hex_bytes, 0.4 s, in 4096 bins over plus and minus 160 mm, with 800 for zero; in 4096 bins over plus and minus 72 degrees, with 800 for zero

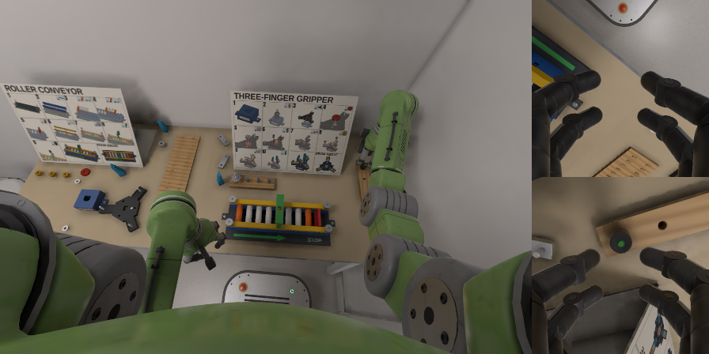R 365 714 466, 0 100 0, -33 0 -94, 33, tips 18 -24 147, 18 24 147, -18 25 147, -18 -24 147. L -165 648 133, 0 100 1, -82 1 -57, 33, tips 18 24 147, 18 -25 147, -18 -24 147, -18 24 146. Base. Camera 798, 0 88 47, 100 0 0

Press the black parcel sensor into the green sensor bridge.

7F8808A1E80C7FC80EBC5800800800800800800800800800800800800800800800800800800BD6800800800800800800800800800800800800800800800
